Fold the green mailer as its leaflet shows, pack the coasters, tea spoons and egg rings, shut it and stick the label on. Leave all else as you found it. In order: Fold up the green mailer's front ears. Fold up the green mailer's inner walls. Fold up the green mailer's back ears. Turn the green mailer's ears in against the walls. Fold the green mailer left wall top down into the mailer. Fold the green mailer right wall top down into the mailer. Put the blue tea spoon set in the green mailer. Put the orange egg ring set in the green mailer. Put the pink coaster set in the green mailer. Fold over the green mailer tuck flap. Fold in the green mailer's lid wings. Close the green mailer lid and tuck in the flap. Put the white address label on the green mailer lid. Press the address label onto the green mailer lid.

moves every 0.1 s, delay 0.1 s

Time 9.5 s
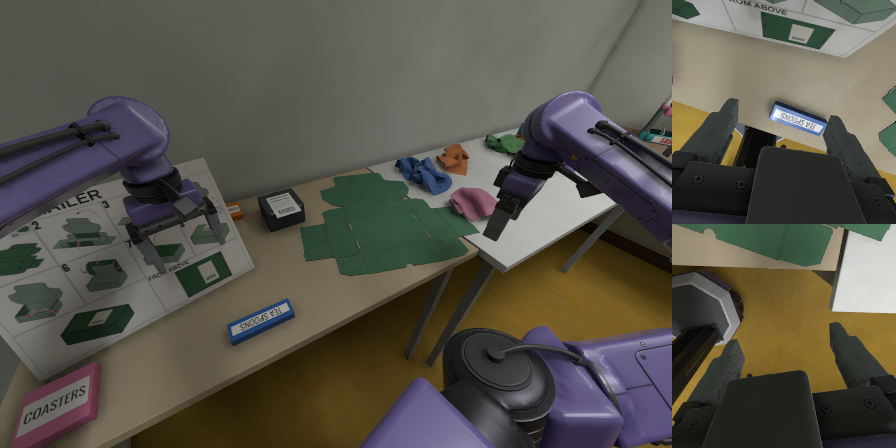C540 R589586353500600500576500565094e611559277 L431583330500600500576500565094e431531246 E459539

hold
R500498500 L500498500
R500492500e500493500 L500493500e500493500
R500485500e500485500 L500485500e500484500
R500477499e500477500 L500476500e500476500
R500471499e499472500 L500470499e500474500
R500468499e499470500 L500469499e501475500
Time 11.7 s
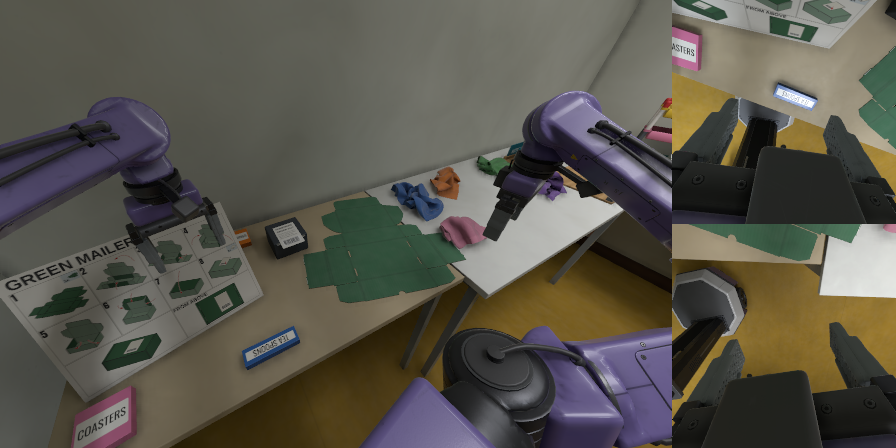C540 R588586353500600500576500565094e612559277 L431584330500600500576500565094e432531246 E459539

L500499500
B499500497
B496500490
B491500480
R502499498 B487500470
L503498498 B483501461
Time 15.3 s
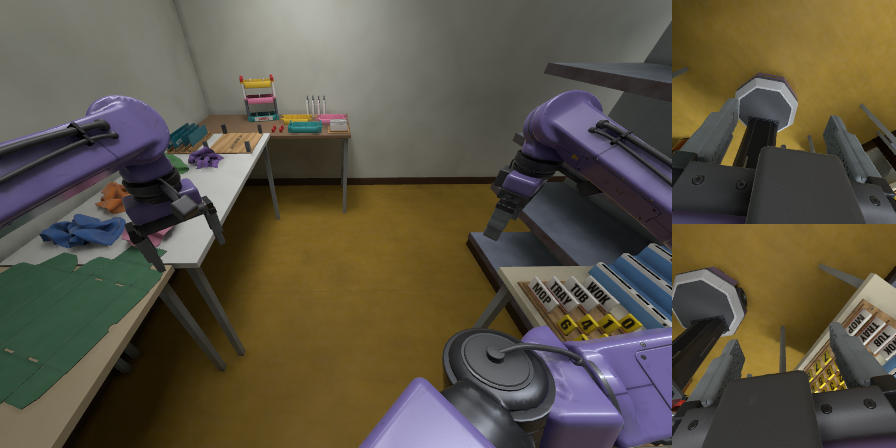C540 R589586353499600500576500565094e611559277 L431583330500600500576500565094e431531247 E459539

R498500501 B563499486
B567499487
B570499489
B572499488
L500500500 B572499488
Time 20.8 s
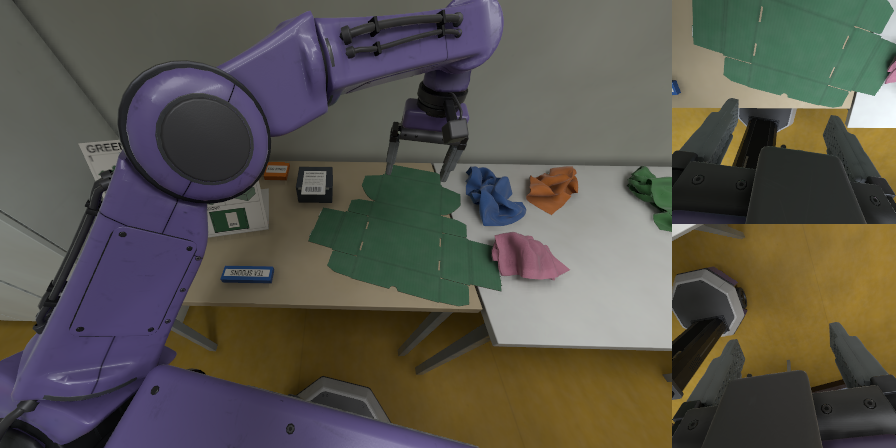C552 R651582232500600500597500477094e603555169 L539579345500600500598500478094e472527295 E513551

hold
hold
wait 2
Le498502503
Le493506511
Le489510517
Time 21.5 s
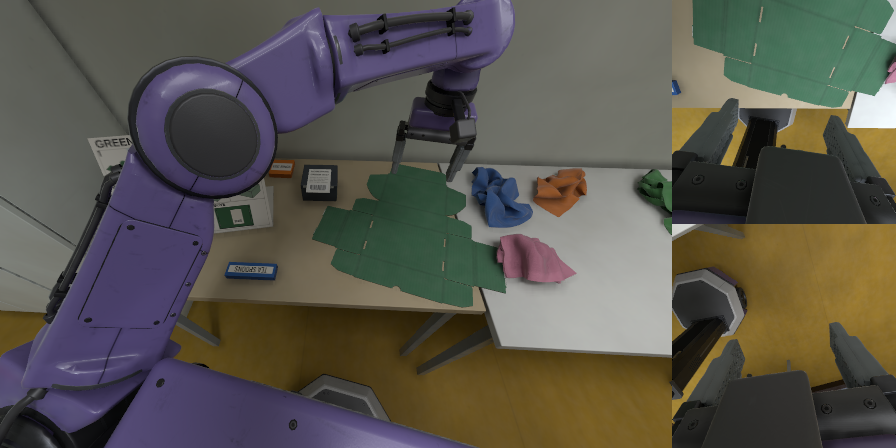C552 R651582231500600500597500476094e602555168 L540579345500600500597500477094e472527296 E513552

Le488513520
Le489515520
Le491518520
Le492519519
Le494521517
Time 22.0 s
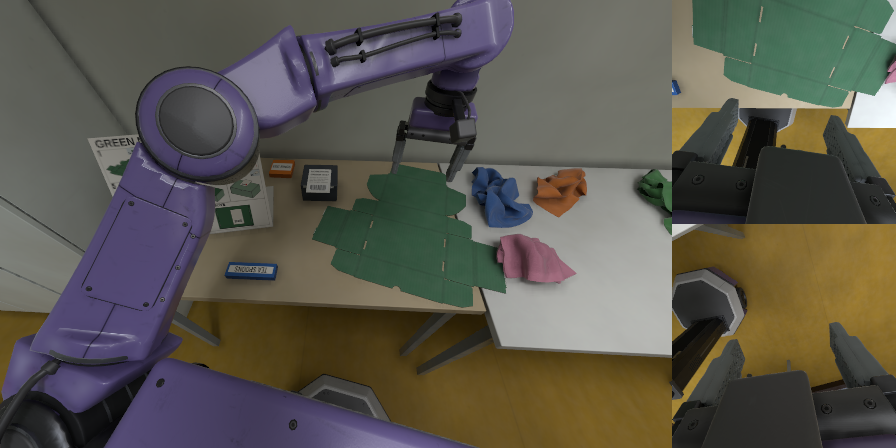C552 R651582230500600501597500476094e602555167 L541579345500600500597500477094e467535306 E513552

Le496521516
hold
hold
hold
hold
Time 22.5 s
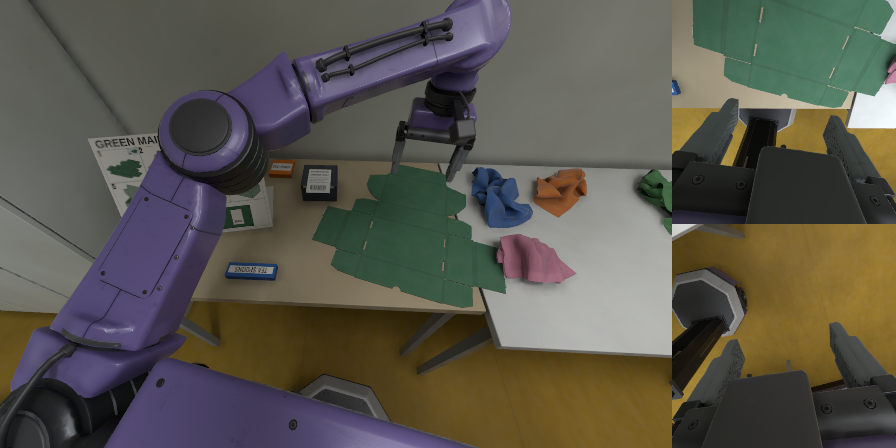C552 R651582230500600500597500476094e602555167 L540579345500600500597500477094e466541310 E513552

hold
Re505510501
Re509518502
Re511522503
Re509517503
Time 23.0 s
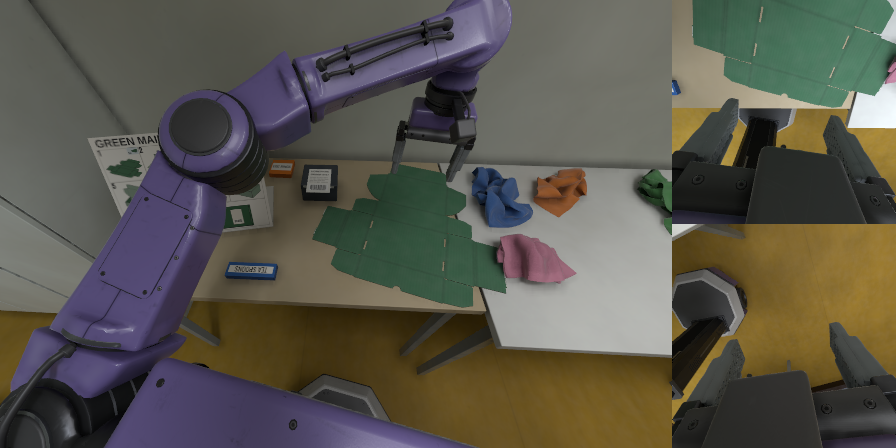C552 R651582230500600501597500476094e605560168 L541579345500600500597500477094e466540310 E513552

hold
hold
hold
R493507509500500500460 L491511500500500500460e487505508
R486516519500501500460 L483524500500501500460
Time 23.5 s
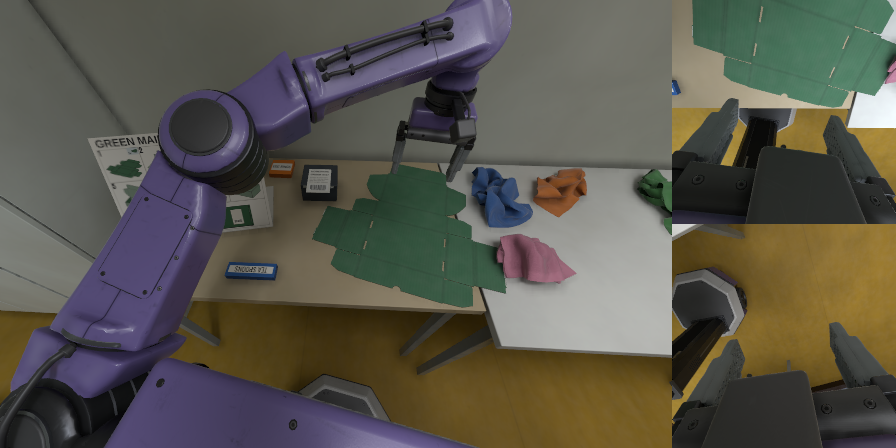C552 R651582231500600501597500476089e606562168 L540579345500600500597500477093e466540310 E513552

R477525531500501500460 L473538500500501500460
R471530538500501500460 L467546500500502500460e457514519
R468533541500501500460 L464550499500502500461e455519518
R468534541500501500484 L464551499e457522515
R469535541 L464551499499502500500e460523511
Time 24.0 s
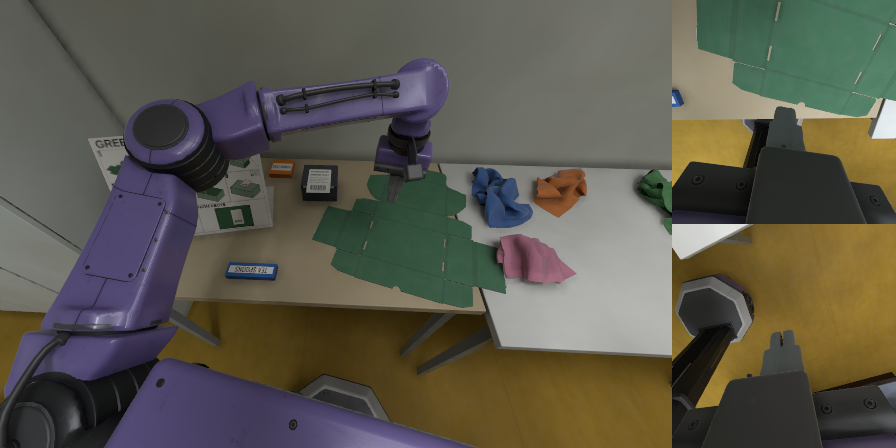C552 R638597248500600500597500474000e612568172 L526601344500600501597500474000e446548319 E513552

R469535541500501500500 L464551499499502500500e461523508
R468535542 L464551499499502500500e464524506
R468534542501502500500 L464552499500502500500e465525504
R468535542 L463552498e466527502
R469535541 L463552498500502501500e468527500
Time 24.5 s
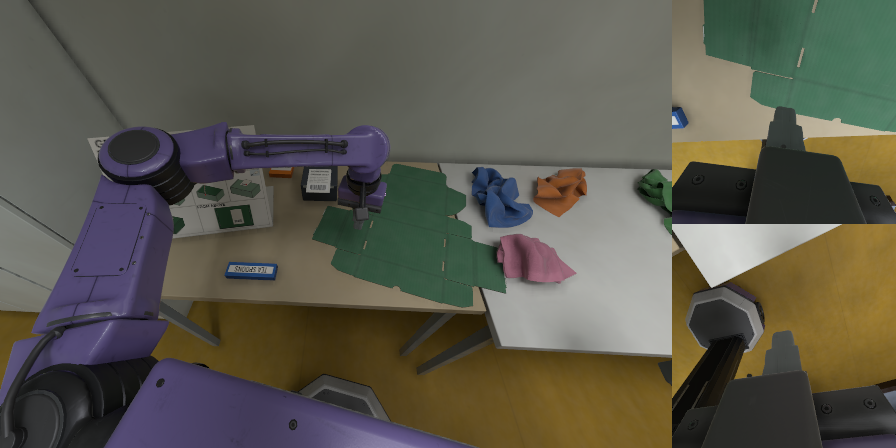C552 R625611265500600500596500472000e619570181 L511622344501600500596500471000e432557322 E513552

R469535541501501500500 L464551499500502501500e470527498
R469534542 L465551499500502500500e471527496
R469534542500502500500 L469547499500502500500
R469535542 L475542499
R469535542 L485537499
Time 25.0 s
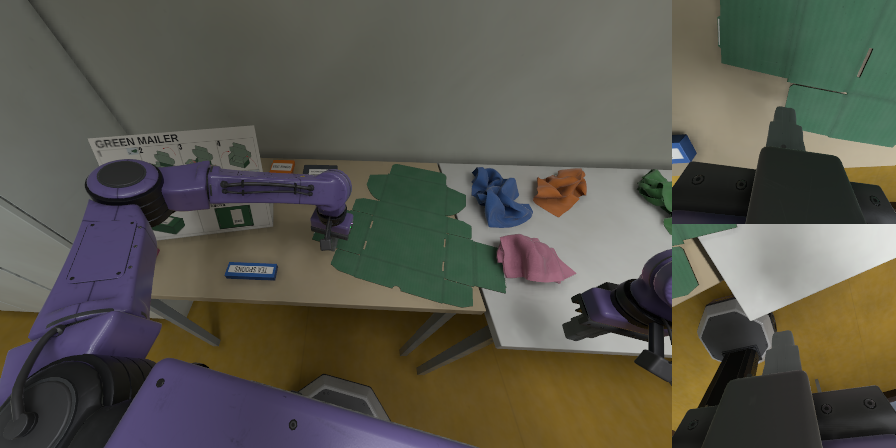C552 R610627285500600499596499471000e629572201 L495646344500600500595500468000e418569321 E513552

R469535542501501501500 L494531499e498516500
R469535542501502500500e504512555 L499519500
R470535541e499514554 L500508500
R474533537501501500500e496512548
R479533530
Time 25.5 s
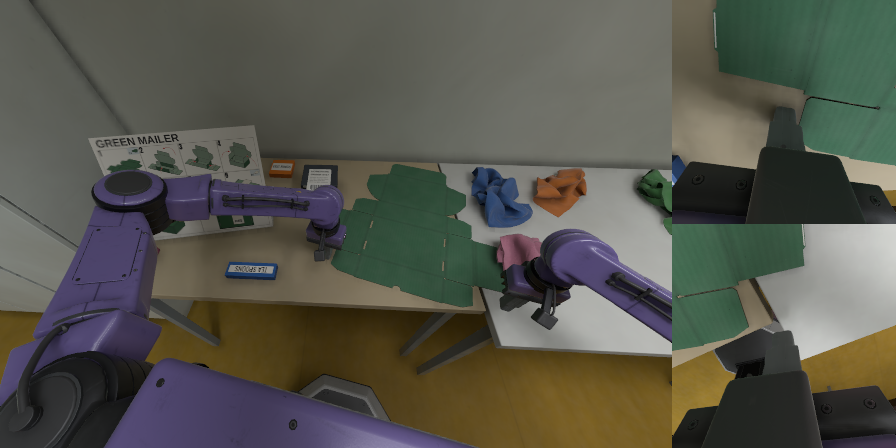C552 R596644304501600499595499469000e632578227 L492655344500600500595500468000e416575321 E513552

R488531519
R495529509
R500519502
R501509500500501500500
hold
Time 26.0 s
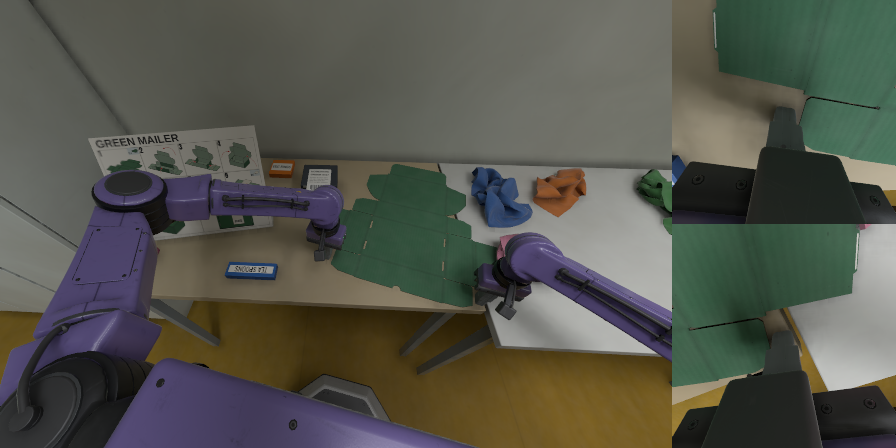C552 R591655310500600500595500468000e630583238 L492655344500600500595500468000e416574321 E513552

hold
hold
R495503504500500500500 L507503499
R491502507500499500500 L512502497
R490502508 L513501497
R495501506 L507501497499499500500
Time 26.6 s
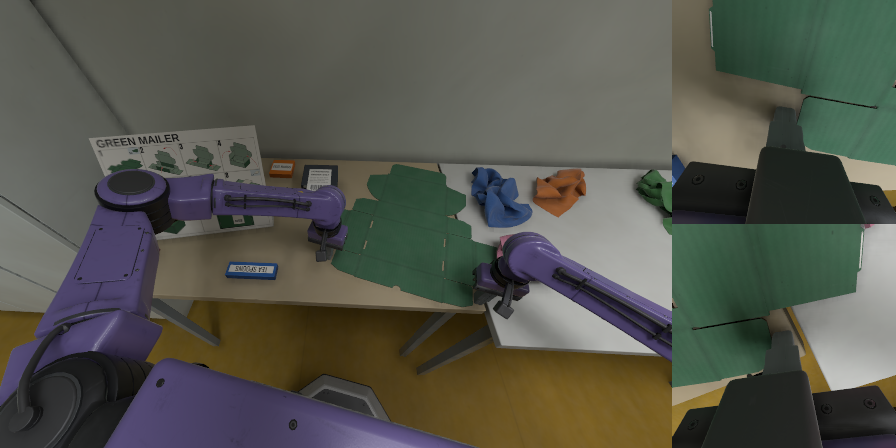C552 R590655311500600500595500468000e630583240 L494655344500600500595500468000e418574321 E513552

R494500503500498501500 L500499491499497499500e494501498
R489498501500495501500 L493497482499494499500e486499495
R483497500500493502500 L485497473500492499500e478497492
R479497499500491502500 L481497469500492498500e476496490
R480498498501491502500 L482498468499492498500e477497490
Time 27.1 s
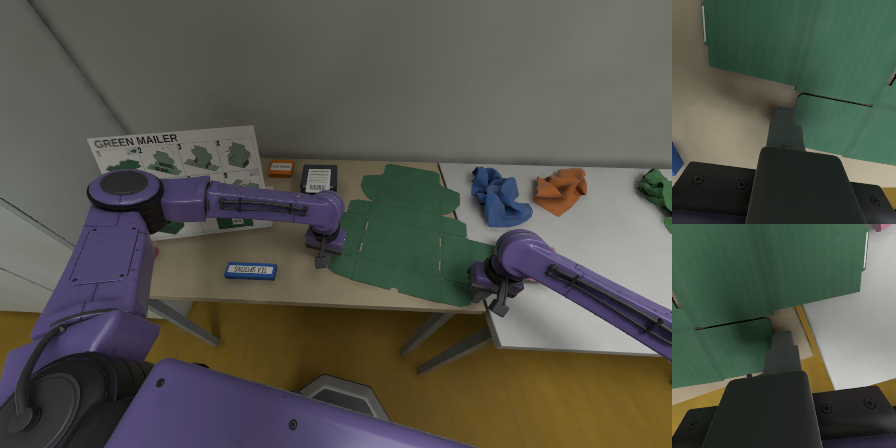C552 R587654311502600499596498473000e629583241 L490654338498600500597502474000e413573319 E513552

R483500498501493502500e500499503 L487498472499493498500e480498491
R488502499500495502500e499503503 L494501482
R492503500500498502500 L499504491499498499500
R493493501501499504500
R491482501501500506500
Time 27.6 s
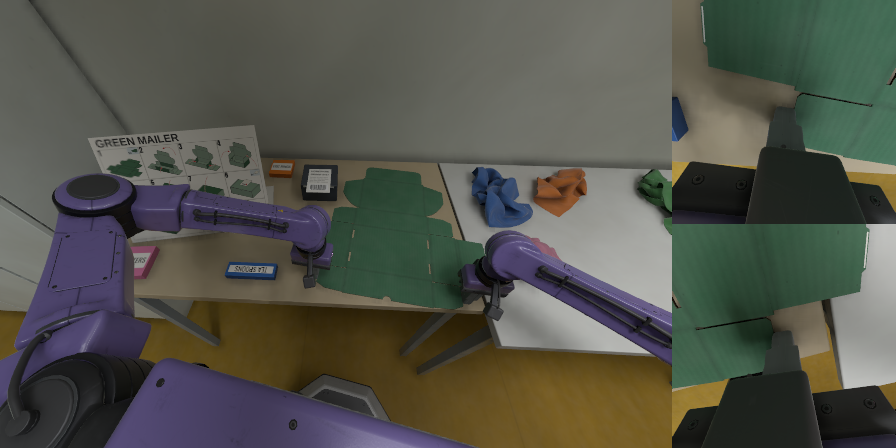C552 R583655311502600500598498482000e628583243 L484655328499600501598501483000e406572316 E513552

R487473502501500508500 L502501499
R481469503502500509500
R471471505502499510500 L501501499
R460475507502499510500e497500511
R448487508501499509500 L501501499
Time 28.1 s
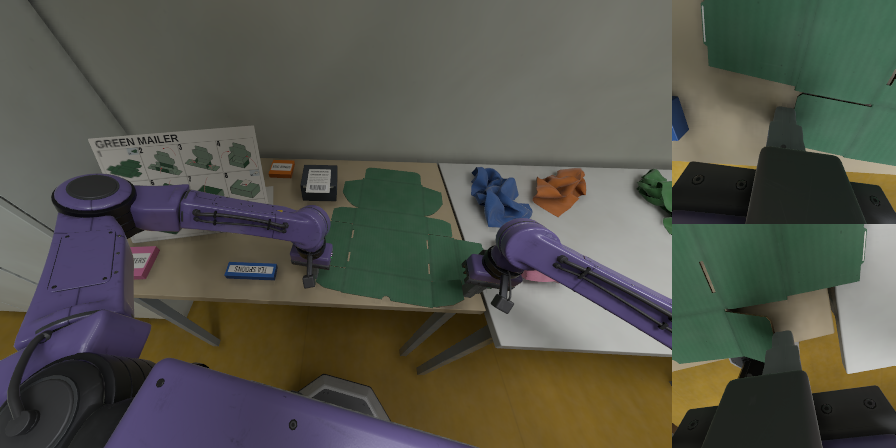C552 R576642312491600502598509482000e628580244 L483655329499600501599501483000e405573316 E513552

R444500510501500507500
R447514510 L500501500
R455525508e484514531
R472530505e488518519
R488527502
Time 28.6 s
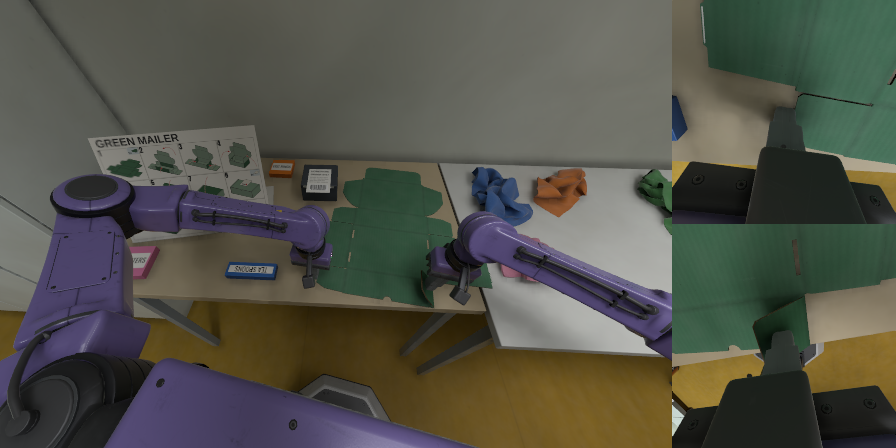C552 R553646316484599503597516483000e622585257 L484655328500600500598500483000e405573316 E513552

R499520500 L502501500
R502514499 L503499500500500500500
R502508500500500501500 L505491499500500498500
L506482499499500496500
L511473499499500493500
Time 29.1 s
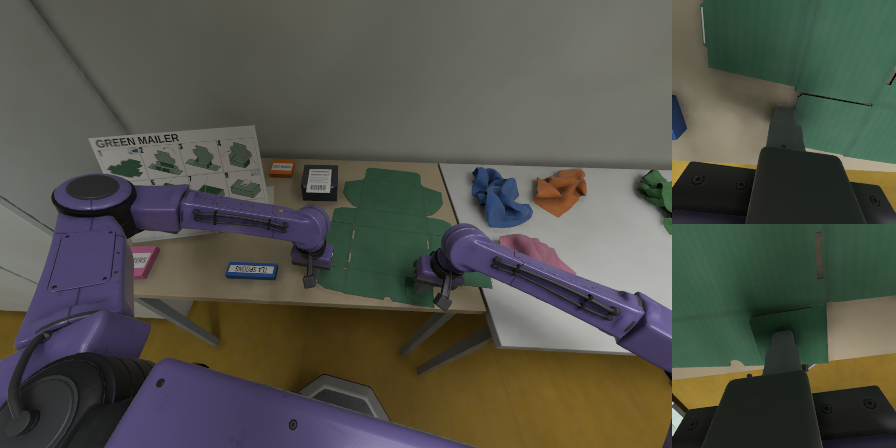C552 R552653316483599503597517483000e622587258 L484654328500600500598500483000e406572316 E513552

L517470498499500492500e493493496
L527470497499500491500e503494501
L538474494498500491500e514496507
L550485492498500492500e529498514
R501506500 L557500491498500494500e540503518
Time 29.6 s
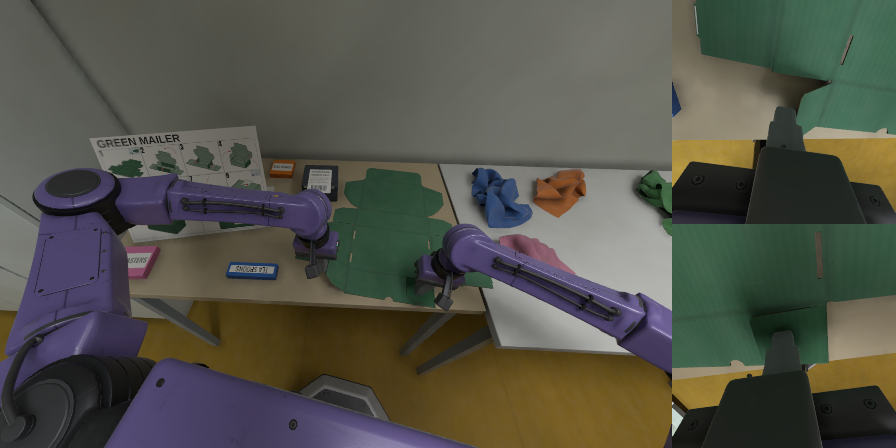C552 R553653316483599503597517483000e623588258 L492642327511599498598488483000e406569316 E513552

L554514492499500496500e546508518
Re500503499 L547525493e543513514
L530529496e530517509
L513528499
L501521501
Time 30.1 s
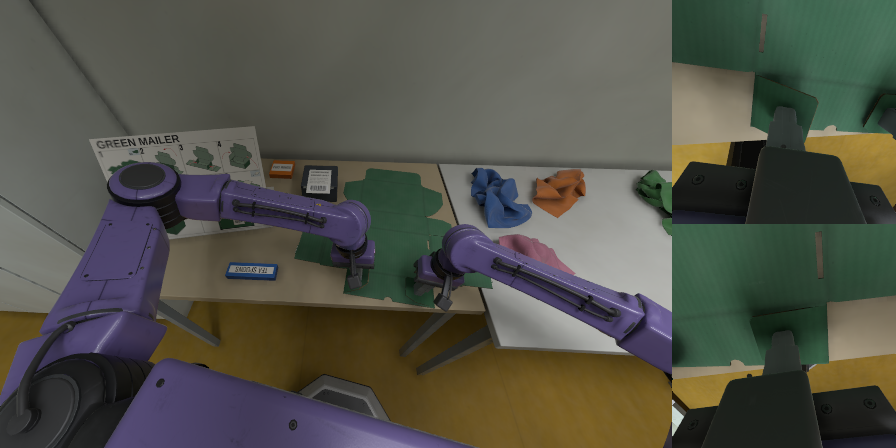C552 R552653316483598503597518483000e622588257 L514648323517599497597483483000e424573323 E513552

R501503500 L497515501
R503493500 L498508501
R507481499
R517473498
R527474496e513488478 L498502502
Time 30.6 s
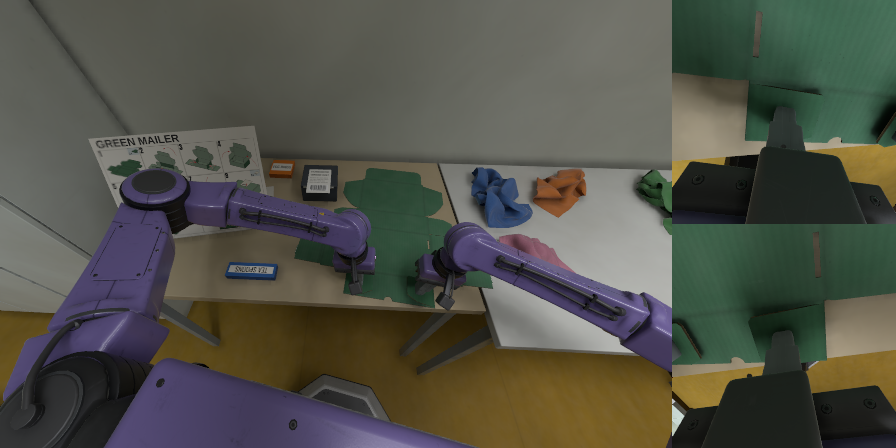C552 R553650316483598503597518483000e622586257 L514653322517598497597482483000e424575323 E513552

R536483495e514492472 L497491502
R542491495e512495471 L493479502
R546498501499500498500e510496475 L484471504
R548502508499500496500 L473474504
R549506516499500494500 L463483506
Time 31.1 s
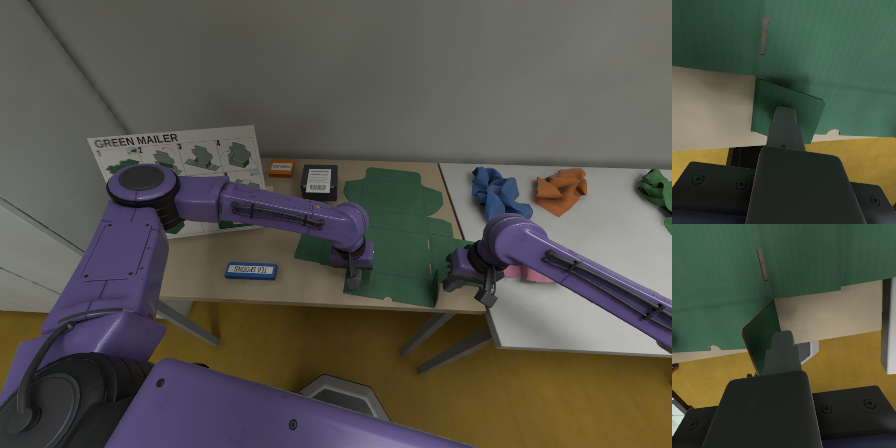C552 R571642314484599503597517483000e628581244 L510645323517598497597482483000e417571321 E513552

R549507522499500493500 L457492510e461497484
R549508525499500493500 L454500520500500503500e464503484
R549508526499500494500 L454504531501500505500
R549509527499500494500 L455507541501500507500
R548509527499500494500e494504515 L455509547501500508500
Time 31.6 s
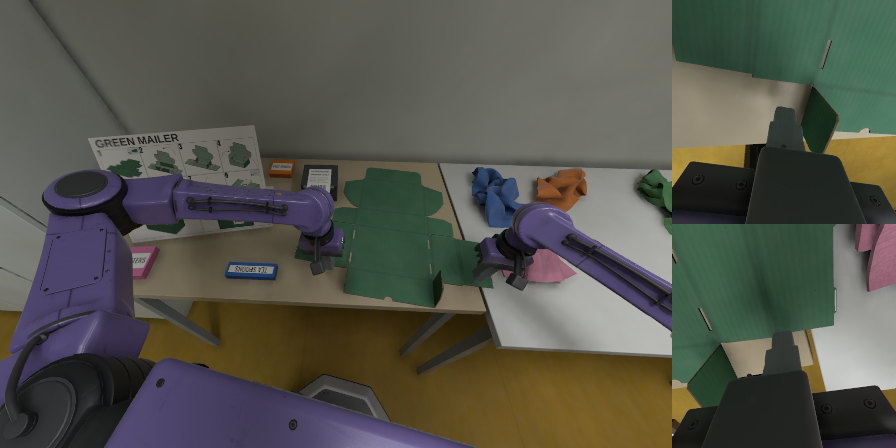C552 R594646325493600501598507483000e628581247 L491643332514599498597486483000e403570314 E513552

R542511524500500494500e494507513 L456510549501500508500
R534514519500500495500 L456511548501500507500
R521518512 L459511545501500507500e496507498
R509521506 L464513539501500506500
R502517502 L476519526501500504500
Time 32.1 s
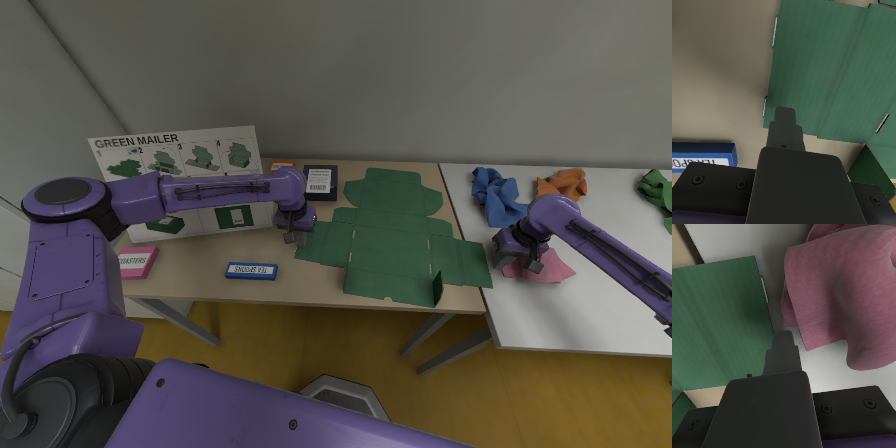C552 R610651333499600499598501483000e625584251 L473647352504600499598496483000e400572312 E513552

L488524513
L497519504501500501500
hold
hold
hold
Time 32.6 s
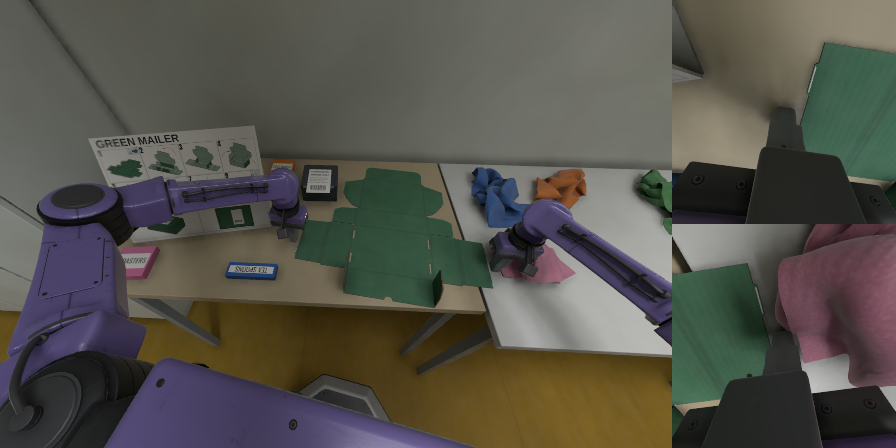C552 R611655334500600500598500483000e625585252 L466655359500600499598500483000e401575313 E513552

hold
R494502505 L507501501
R489502508500499500500 L513502501500499500500
R489502509 L512501501
L507500501
